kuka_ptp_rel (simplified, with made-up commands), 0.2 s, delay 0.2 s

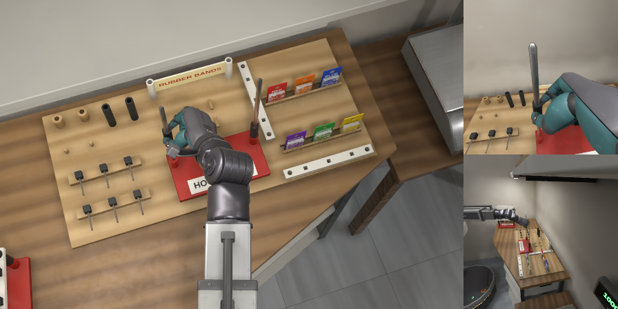R joints 23 94 75 32 -52 10, 723 -160 205, 32 54 -78, 86 -51 0, 0, tips 15 35 122, 16 62 122, 7 32 71, -8 29 65, -17 31 56. Torso joints 636. Camera 230 -79 1324, 33 -15 -93, -39 -92 1

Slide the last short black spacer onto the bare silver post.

PTP_REL {A1 0.05, A2 -3.29, A3 1.3, A4 2.06, A5 2.70, A6 -2.77}
GRIP(0.2)
